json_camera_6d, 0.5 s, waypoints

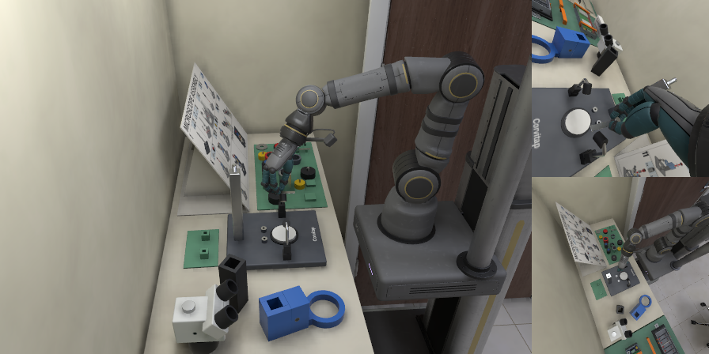R 29 27 1084, 1 82 57, -79 35 -50, 4, tips 13 31 104, 20 46 105, 5 50 105. Base. Camera 1597, -2 -82 -57
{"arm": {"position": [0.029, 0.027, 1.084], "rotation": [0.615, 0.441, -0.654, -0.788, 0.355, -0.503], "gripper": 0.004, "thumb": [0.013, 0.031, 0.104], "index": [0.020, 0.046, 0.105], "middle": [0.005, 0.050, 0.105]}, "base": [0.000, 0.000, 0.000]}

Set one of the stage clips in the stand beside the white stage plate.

{"arm": {"position": [-0.001, 0.121, 1.086], "rotation": [0.615, 0.439, -0.655, -0.789, 0.344, -0.509], "gripper": 0.000, "thumb": [0.013, 0.039, 0.101], "index": [0.019, 0.043, 0.104], "middle": [0.005, 0.044, 0.103]}, "base": [0.000, -0.001, 0.000]}
